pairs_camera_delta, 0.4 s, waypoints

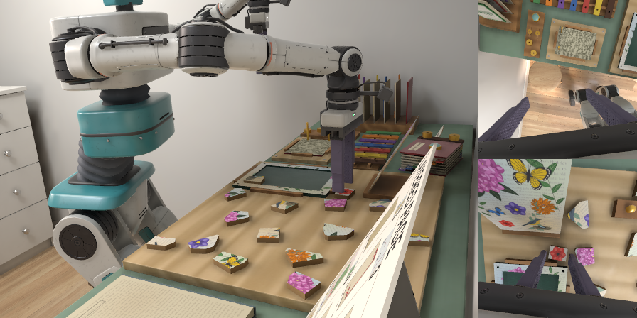R 227 50 977, 7 95 30, -52 29 -80, 50. L 75 -293 1428, 7 95 30, -15 30 -94, 128. Base. Camera 1203, -7 -95 -30

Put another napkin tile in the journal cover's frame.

R: position x=+0 y=+11 z=+3 rotation rx=+0.0 ry=-0.1 rz=-0.1 | L: position x=+0 y=+0 z=+0
